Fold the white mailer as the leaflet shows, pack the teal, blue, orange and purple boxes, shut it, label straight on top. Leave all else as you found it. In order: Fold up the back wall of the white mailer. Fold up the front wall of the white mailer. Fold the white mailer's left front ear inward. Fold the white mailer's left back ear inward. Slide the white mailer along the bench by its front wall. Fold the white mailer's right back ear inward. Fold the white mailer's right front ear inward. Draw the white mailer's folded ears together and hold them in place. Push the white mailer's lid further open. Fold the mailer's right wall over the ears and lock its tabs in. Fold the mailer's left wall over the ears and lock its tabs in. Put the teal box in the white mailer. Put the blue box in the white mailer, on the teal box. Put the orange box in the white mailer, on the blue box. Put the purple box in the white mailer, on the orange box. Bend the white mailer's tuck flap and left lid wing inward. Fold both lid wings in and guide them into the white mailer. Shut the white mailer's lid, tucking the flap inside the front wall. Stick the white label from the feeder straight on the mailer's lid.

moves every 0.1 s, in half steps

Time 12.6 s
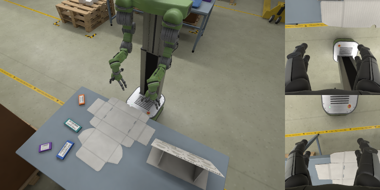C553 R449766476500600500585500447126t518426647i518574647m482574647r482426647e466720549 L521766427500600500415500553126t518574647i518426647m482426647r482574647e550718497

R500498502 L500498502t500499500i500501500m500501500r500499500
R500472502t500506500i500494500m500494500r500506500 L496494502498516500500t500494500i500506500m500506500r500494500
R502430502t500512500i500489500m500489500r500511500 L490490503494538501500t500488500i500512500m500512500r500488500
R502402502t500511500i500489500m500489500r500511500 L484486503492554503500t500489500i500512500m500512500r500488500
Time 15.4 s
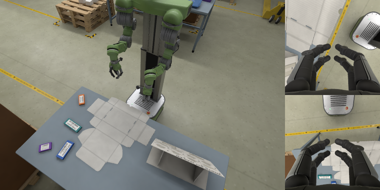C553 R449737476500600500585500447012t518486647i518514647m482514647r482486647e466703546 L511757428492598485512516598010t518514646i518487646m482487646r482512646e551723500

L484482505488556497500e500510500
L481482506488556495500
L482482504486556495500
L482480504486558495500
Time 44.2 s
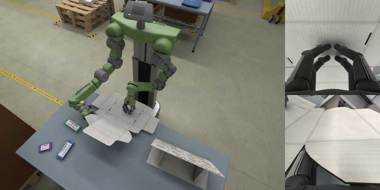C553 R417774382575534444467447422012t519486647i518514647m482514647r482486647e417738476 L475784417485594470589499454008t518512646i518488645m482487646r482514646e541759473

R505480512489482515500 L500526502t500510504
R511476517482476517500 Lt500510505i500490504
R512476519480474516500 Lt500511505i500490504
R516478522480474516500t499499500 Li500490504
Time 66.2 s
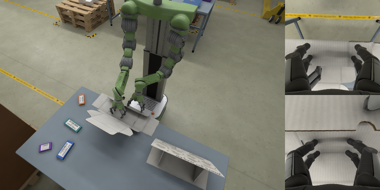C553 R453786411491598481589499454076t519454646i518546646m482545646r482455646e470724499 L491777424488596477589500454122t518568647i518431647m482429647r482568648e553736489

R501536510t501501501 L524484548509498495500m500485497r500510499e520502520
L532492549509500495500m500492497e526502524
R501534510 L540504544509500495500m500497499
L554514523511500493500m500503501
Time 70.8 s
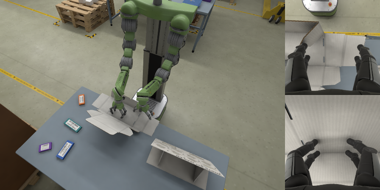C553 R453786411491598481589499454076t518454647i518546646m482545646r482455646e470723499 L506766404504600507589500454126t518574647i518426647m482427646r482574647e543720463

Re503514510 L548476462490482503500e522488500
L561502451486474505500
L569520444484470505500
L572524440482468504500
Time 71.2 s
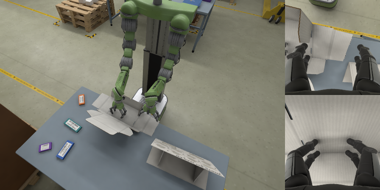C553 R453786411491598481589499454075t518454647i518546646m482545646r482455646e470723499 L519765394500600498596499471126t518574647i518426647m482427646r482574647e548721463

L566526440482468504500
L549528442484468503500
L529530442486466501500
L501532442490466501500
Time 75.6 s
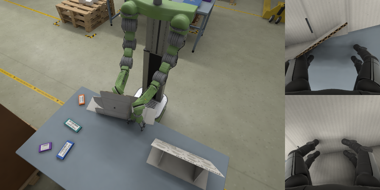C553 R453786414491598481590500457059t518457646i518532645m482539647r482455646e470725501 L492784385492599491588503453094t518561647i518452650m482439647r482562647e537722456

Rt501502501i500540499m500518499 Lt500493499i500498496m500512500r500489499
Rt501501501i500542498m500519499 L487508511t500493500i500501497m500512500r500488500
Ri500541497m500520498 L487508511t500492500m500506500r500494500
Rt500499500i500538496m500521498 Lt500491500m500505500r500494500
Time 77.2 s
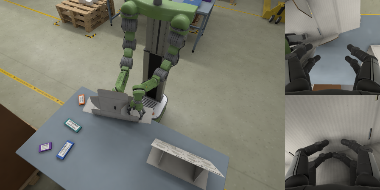C553 R454786412493598480589497455031t519481642i518528644m482509639r482490640e470724500 L491758395491598485588500452089t518545646i518440644m482458647r482545646e539721464

R495526508t500474504i500519503m500550506r500465507 Li500513503m500495499
R499530506t500472504i500521503m500541499r500481501 Li500511502m500494499
R502530504t500471503i500523503m500539496 Li500506501m500493499
Rt500470502i500524503m500534495r500496500 Lm500492499
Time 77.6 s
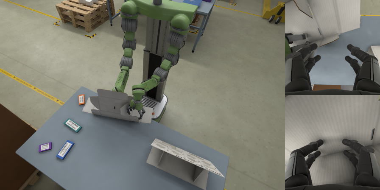C553 R453786412491598481589499454048t518469644i518533644m482539648r482457647e470724500 L491758395491599485588501453077t518545646i518452646m482458647r482545646e539720463

R504528502t500471501i500525502m500530494
Rt501476500i500526501 Li500501500m500491498
Ri500527501
Rt500502501i500528502 Lm500492498
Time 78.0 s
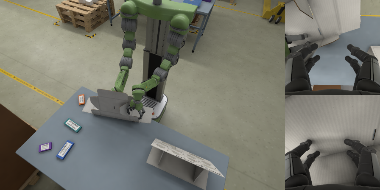C553 R452786413492598481589499455084t519438646i518538644m482549647r482455647e469724500 L491758395492599486588501453076t518546646i518454646m482456647r482545646e539720463

Rt500507501i500529501m500522495 Lm500491498
Rt500510501i500531501m500521495 L504500500
Rt500513501m500519496 L514500499m500491499
Rt500514501m500515497 L522498500
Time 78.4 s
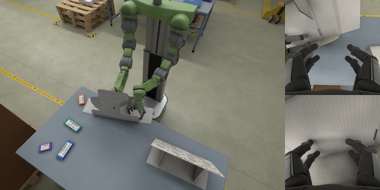C553 R452786413492598482589499455084t518442646i518542645m482554646r482455647e469724500 L492758395492599486588501453076t518546646i518454646m482455646r482545646e540721464

Rt500513501m500511498 L528500501m500491499r500501500
Rt500513500m500506498 L532502499t500506500i500494500m500486498r500507500
Rt500512500m500501499 L536502499t500512500i500488500m500480498r500512500
Rt501512500i500511499m500497500 L544502500t500516500i500484500m500475497r500516500
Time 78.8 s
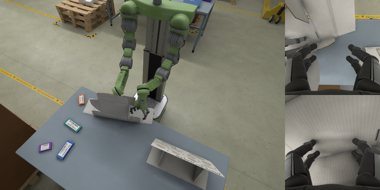C553 R452786412491598482589500455097t518449646i518562646m482562644r482455647e470724499 L499758395491598485588500452086t518551646i518449647m482442645r482551647e543722466

Rt501513500i500502500m500488502 L548504502500498500500t500519500i500482500m500486500r500518500
Rt501514500i500497501m500486503 L551510509500492498500t500517501i500482500m500491502r500518500
Rt501515500i500493501m500487502 L555518513500488498500t500509501
R508530505t501515500i500490501 L556528521500480498500t500506500m500500502
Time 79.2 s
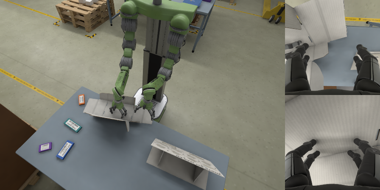C553 R453786412490598482589500455097t518450646i518564646m482550646r482455647e470723499 L510760397492598484590500456126t518572647i518427647m482425646r482573647e549725471

Rt500516500i500487501 L554536527502474498500t500502499
Ri500483502 L554542529502470498500
Rt500518499i500481502 L553544531502468498500
R503530506i500478502 L538532523502476498500
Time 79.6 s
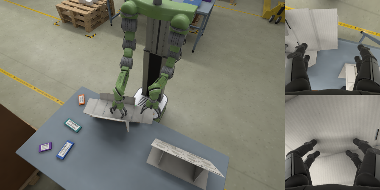C553 R453786412490598482589501455094t518451646i518561645m482546647r482455647e470723499 L521767403496599484597500474126t518574646i518426647m482426647r482574647e555729480

R501532506t501517499i500476501
Ri500474501
Rt501514500i500473501
Ri500474501
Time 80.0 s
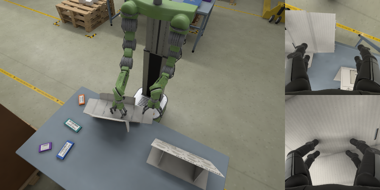C553 R453786411491598482589500454080t519457646i518552645m482546647r482455647e470723499 L525770405498599484598499481126t518574646i518426647m482426647r482574647e556730482

R501528508500500500500i500475500 L498502498
R499520510t500512500i500476500 L501502494
R493514511500496502500t500509500 L499506484
R489508511500490502500t500505500i500487500 L499512470
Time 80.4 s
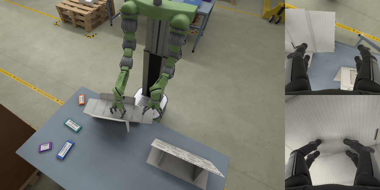C553 R453786412491598482590500455054t519465646i518535646m482546647r482455647e470724500 L525771403498599485598499481126t518574646i518426647m482426647r482574647e556730480

R479504510500484500500t500501500i500494501 L500518452
R469500509500476500500t500496501i500499501 L502522438
R465500511500472502500t500493501i500503501 L502522436
R465500511500474502500t500490500i500505501 L503520444
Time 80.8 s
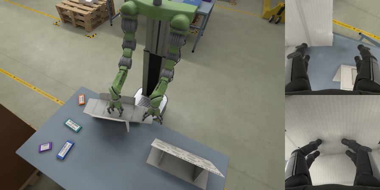C553 R448785413494598481595500470052t519464647i518532647m482546647r482455647e467724501 L525775390498599485598499481126t518574646i518426647m482426647r482574647e553729470

R471506509500478502500t500491500i500507501 L501512462
R479514508500484502500i500507501 L502506480
R489516509500490502500i500506500 L501502492
R495516510i500504500 L500500498498498500500
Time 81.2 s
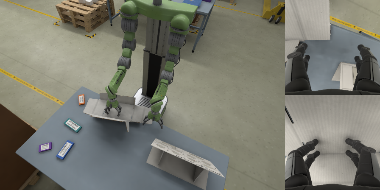C553 R443785414497598479598500482072t519455647i518543647m482546647r482455647e465724501 L525777384498599485598499481126t518574646i518426647m482426647r482574647e552728466

R497516508 L498500502
Ri500503501
Rt499498500
hold
L500500502
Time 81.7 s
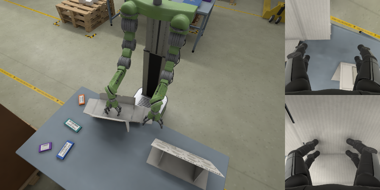C553 R443786414497598479598500482073t518455647i518544646m482546647r482455647e465724501 L525777385498599484598499482126t518574646i518426647m482426647r482574647e552728466

Rt500498500i500503501 L502498504
hold
hold
Ri500503502
hold
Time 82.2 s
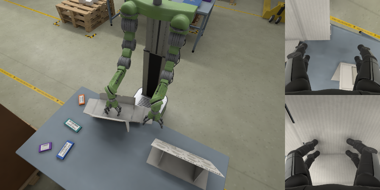C553 R443786414497598479598500482074t518454647i518545646m482546647r482455647e465724501 L525777385498599484598499482126t518574646i518426647m482426647r482574647e552728466

R501516508
R501522508
R501526508t500501500i500504501
R501530508
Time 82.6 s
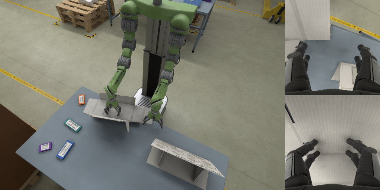C553 R443785414497598479598499483076t518454647i518545646m482546647r482455647e465724501 L525777385498599484598499482126t518574646i518426647m482426647r482574647e552728466

hold
R503532508
hold
hold
Rt500501500i500504502 L487508461
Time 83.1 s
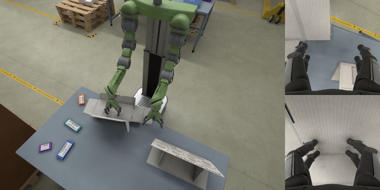C553 R443786414497598479598499483076t518454646i518545646m482546647r482455647e464724501 L525777385498599484598499482126t518574646i518426647m482426647r482574647e552728466

L475514423
Rt501502501 L462512426
R501532508i500504503 L452514454
L447516491
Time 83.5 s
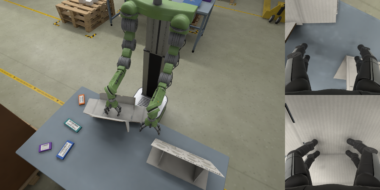C553 R443786414497598480599500483076t519454647i518546646m482546647r482455647e464724501 L518780372498599485598499482126t518574646i518426647m482426647r482574647e546722453

L450516524500500500500
Rt500502500 L468514545502500500500
L487508555504500500500
L500500562
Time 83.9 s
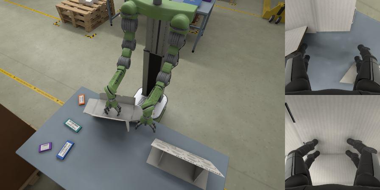C553 R442785414497598479599499483075t519455647i518546647m482546647r482455647e464724500 L511783378498599486598499482126t518574646i518426647m482426647r482574647e545725458

L502490564
L496480564e512518547
L491474559e509514539
L491482535
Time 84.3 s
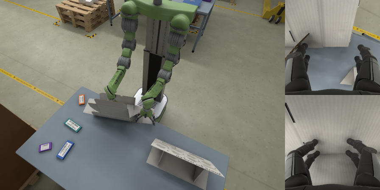C553 R442785414498598479599499483075t519455647i518546647m482546647r482455647e464724500 L511779394498599486598499482126t518574646i518427647m482426647r482574647e548729469

Rt499502500
hold
Li500498499
hold
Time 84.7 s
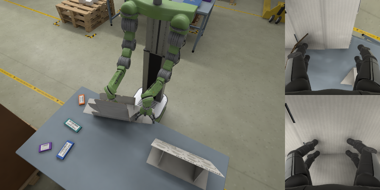C553 R442786414498598479599499483075t518455646i518546647m482546647r482455647e464724500 L510778395498599487598499482126t518574646i518427647m482426647r482574647e548729470

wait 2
Rt500501501 L498502498i500498499
Li500497499
hold
Ri500503501
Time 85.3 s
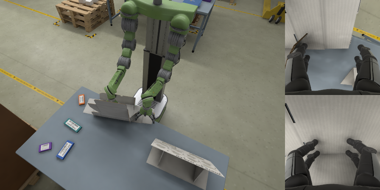C553 R442785414497598479599499483075t518455647i518546647m482546647r482455647e464724500 L510778395498599487598499482126t518574646i518426647m482426647r482574647e548729469

Li500498499
Rt501501500 L487504511
L465510529
R503532508 L450514540
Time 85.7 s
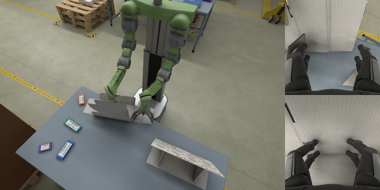C553 R443786414497598479599500483075t518454647i518546646m482546647r482455647e464724500 L507779398498599487598499482126t518574646i518426647m482426647r482574647e547729471

L444516539
L441516529
L438518515i500501500m500496499
Rt500502500i500504502 L442516499t500493500i500507500m500502498r500494500
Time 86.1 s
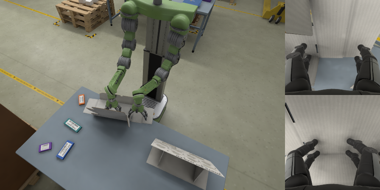C553 R443786414497598479599500483075t519454647i518546646m482546647r482455647e464724500 L493783404499599487598499482126t518574646i518425646m482429648r482574647e543729472

L451516488t500488501i500513501m500508499r500489500
L465510487t500487500i500513500m500509499r500488500
L481506490t500490500i500512500m500510499r500489499
Ri500503503 L491504493t500494500i500511500m500510500r500489500
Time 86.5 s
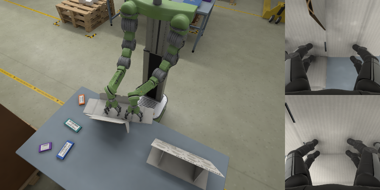C553 R442786414497598479599499483075t518455646i518546646m482546647r482455647e464724501 L487785402499599487598499482102t518559647i518441647m482441647r482559647e538727468

Lt500496500i500512500m500511500r500489500
Lt500496500i500512500m500512500r500488500
Lt500494500i500512500m500511500r500488500
Lt500492500i500512500m500512500r500488500
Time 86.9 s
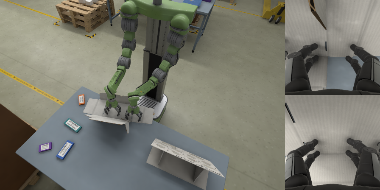C553 R442785414498598479599499483075t518455646i518546647m482546647r482455647e464724501 L486785402498599487598499482082t518553647i518455647m482453647r482545647e538727468

Ri500503502 Lt500491500i500512500m500512500r500488500
L502500500t500491500i500505500m500512500r500490500
L504496502t500491500i500505500m500505500r500495500
L508486503502500500500t500491500i500504500m500505500r500496500
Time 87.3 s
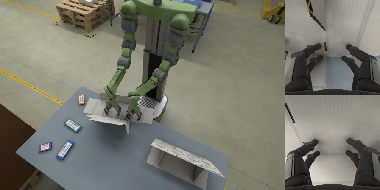C553 R442785414498598479599499483075t518455646i518546647m482546647r482455647e464724501 L487784403498599487598499482062t518542647i518464647m482465647r482535647e538727469

L512472505t500490500r500498500
L514452505t500493499i500512498m500513498r500486498
L512430501t500481495i500529491m500529491r500471491
L506420501t500498500i500499500m500498500r500502500
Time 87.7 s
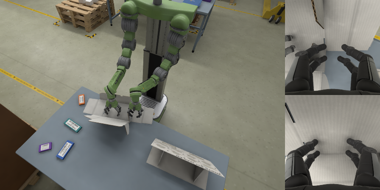C553 R442785414498598479599499483075t518455646i518546647m482546647r482455647e464724500 L490772403498599487598500482028t518526644i518482643m482483643r482517643e539725469

Ri500503501 L495420506r500511502
L480434520498500500500
L465452537492500499500
Rt500501501 L467470537492500499500t500501500
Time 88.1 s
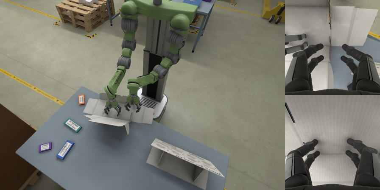C553 R442786414497598479599499483075t518455646i518546646m482546647r482455647e464724501 L485759409497599483598499482049t518532647i518468646m482467646r482532647e538721471

L482486518
L496500504500500500500
hold
hold
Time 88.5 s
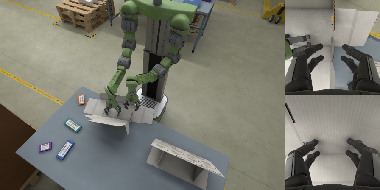C553 R443786414497598479599500483075t518455647i518546646m482546647r482455647e465724500 L484758411497598482598499482049t518533647i518467646m482467646r482533647e537720473

hold
R503530508t500501500
R503526510 L500500498t500503500i500497500m500497500r500503500
R505524510500504502500i500502502 L503500494500502500500t500509500i500491500m500492500r500508500
R507522511 L505500492500506500500t500512500i500487500m500488500r500512500
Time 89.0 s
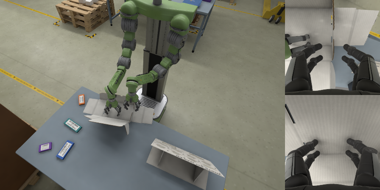C553 R443786414497598479598499482075t518454647i518545646m482546647r482455647e465724501 L484758410497598482598499481059t518538647i518463646m482463646r482537647e537720472

R513522509502506504500 L505500492500508500500i500490500
R515522509502510504500t501501500 L507500491500508500500t500505500
R515522509502510502500i500506502 L509500489500508500500
R517522508502510502500i500509502 L509500487500510500500
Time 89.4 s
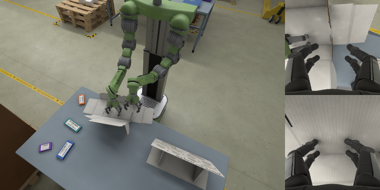C553 R444785414496598480597499476068t519454647i518538647m482546647r482455647e466724502 L485758407496598483597499474074t518545647i518455646m482455646r482545647e538720471

R517522508502510504500i500512502 L509500487500510500500
R517522508502510504500i500515502 L509500487500510500500
R519522508502510502500i500519502e508504505 L509500487500508500500e501510492
R521522508502510502500i500523501e512506505 L509500487500508500500
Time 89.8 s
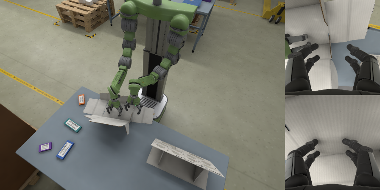C553 R447785414494598480595499469064t519455647i518534647m482546647r482455647e467724502 L487758404495598483595499468074t518545647i518455646m482455646r482545647e538721470

R519522508502510504500i500525501e512508505 L511500487500510500500
R520522506502510504500i500527500e512508505 L511500487500510500500
R520522506502510502500i500527500 L509500487500510500500
R520522506502510502500i500525499 L509502487500510500500
